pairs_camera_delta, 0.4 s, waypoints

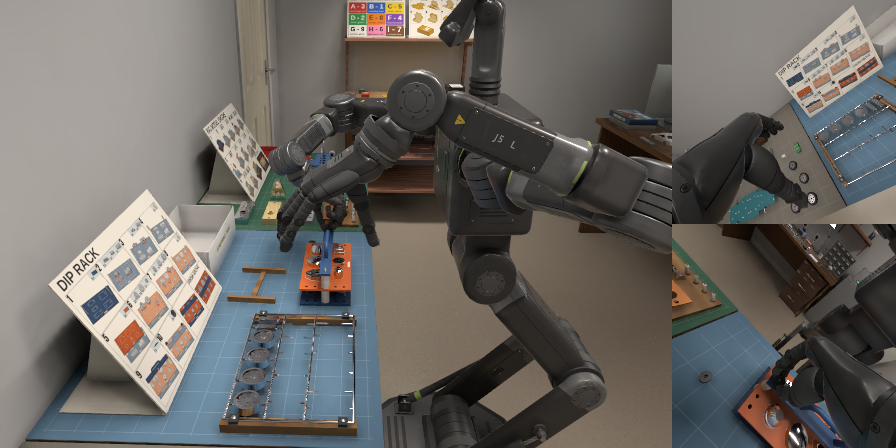R -20 1 1387, 0 91 41, 97 -10 21, 10, tips 9 34 125, 27 56 126, 11 62 126, -10 42 62, -22 40 55. L -7 19 721, -1 91 42, 100 2 -3, 96, tips 15 12 123, 21 -106 124, 4 -106 125, -13 -107 122, -28 -104 102. Base. Camera 687, 0 -91 -42

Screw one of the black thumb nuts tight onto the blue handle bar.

R: position x=+0 y=+0 z=+0 grip=-10 thumb thumb_x=+9 thumb_y=+11 thumb_z=-3 index index_x=-6 index_y=-2 index_z=-2 middle middle_x=-5 middle_y=-9 middle_z=-2 ring ring_x=+0 ring_y=+0 ring_z=+0 little little_x=+0 little_y=+0 little_z=-1 | L: position x=+0 y=+0 z=+0 | base forward=+0 left=+0 turn_left=+0.0
